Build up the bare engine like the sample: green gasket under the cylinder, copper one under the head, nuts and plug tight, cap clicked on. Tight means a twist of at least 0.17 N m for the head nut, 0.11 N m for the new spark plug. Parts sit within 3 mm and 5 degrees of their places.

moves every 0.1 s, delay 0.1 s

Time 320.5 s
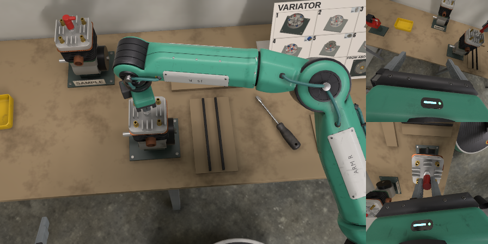C568 R470704344502600500529499404020e561645327 L407685266485564575598500519110e399721168

R502505500
R501506500
R501505500
R502505500
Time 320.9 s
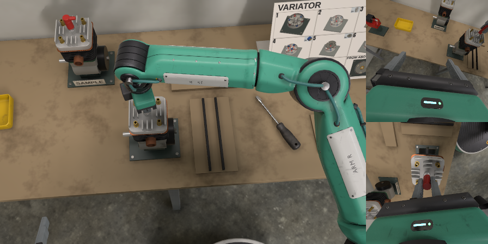C568 R470706344502600500529499404020e561646328 L407685266485564575598500519110e399721168

R502505500
R502505500
R502506500
R502508500
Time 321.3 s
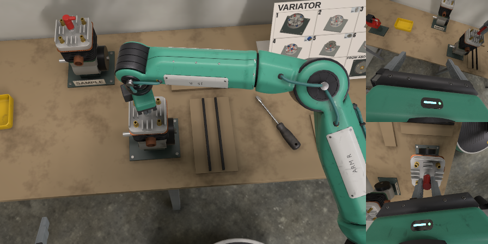C568 R470708344501600500529500404020e561646328 L407685265485564575598500519110e399721168

hold
hold
R502505500
R502504500
R502502500
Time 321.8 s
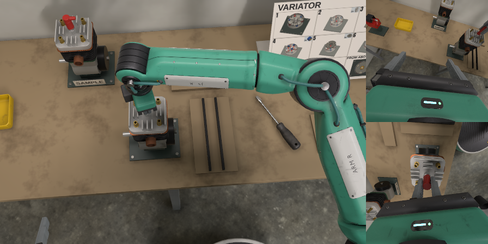C568 R470708344501600500529500404020e562647328 L407685266485564575598500519110e399721168

hold
hold
R501499500500500500500
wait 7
R501499500500500500516
hold
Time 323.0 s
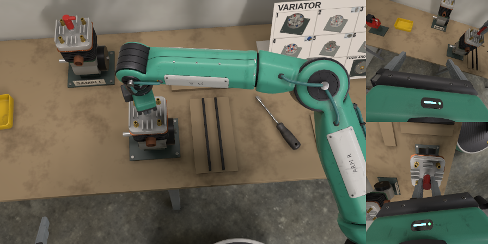C568 R470708344501600500529500404020e562646328 L407685266485564575598500519110e399721168

hold
R502499499
hold
R502500499
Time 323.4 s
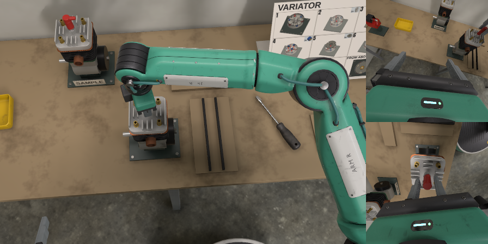C568 R470708344501600500529500404036e562646328 L407685266485564575598500519110e399721168

R502501500500500499500
hold
R501498500
R501488499
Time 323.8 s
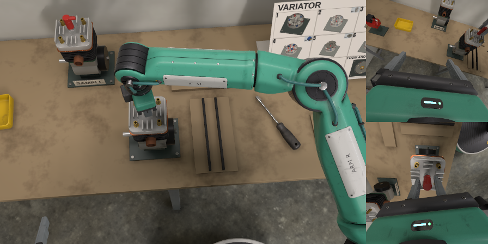C568 R470708344502600500529499404036e561647328 L407685266485564575598500519110e399721168

R502478498
R503472492
R503472483
R504473467
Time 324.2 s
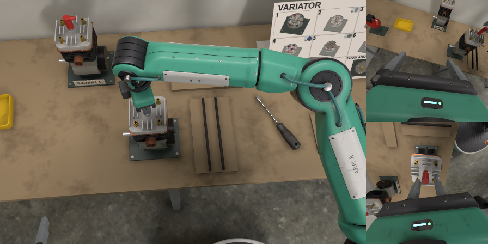C568 R470700342502600500529499404036e561644327 L407685266485564575598500519110e399721168

R505476455
R505477452
R505479456
R504483467
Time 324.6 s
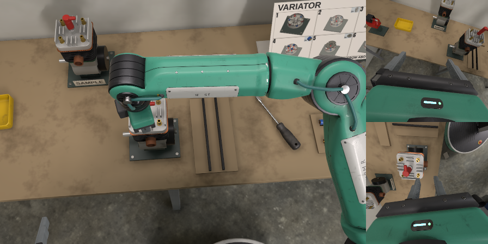C568 R471691326502600500529500404036e564636322 L407685266485564575598500519110e399721168

R503487477
R502493489
hold
R502500500
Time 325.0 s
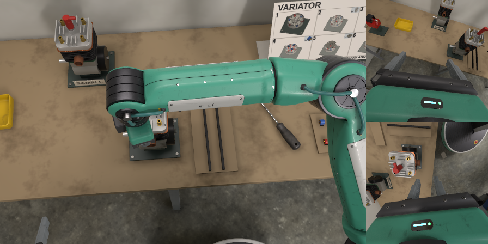C568 R471686316502600500529500404036e564632319 L407685266485564575598500519110e399721168

hold
hold
hold
R502499500
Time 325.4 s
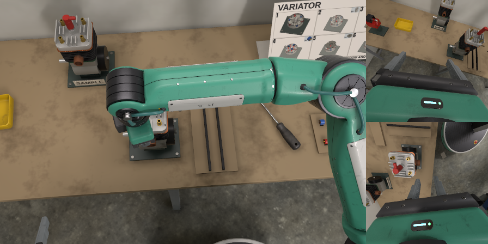C568 R471686316502600500529499404036e564632319 L407685266485564575598500519110e399721168

hold
hold
hold
hold
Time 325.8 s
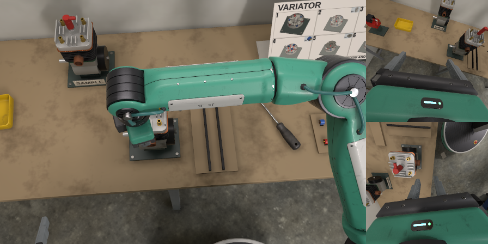C568 R471686316502600500529499404036e564632319 L407685266485564575598500519110e399721168

done
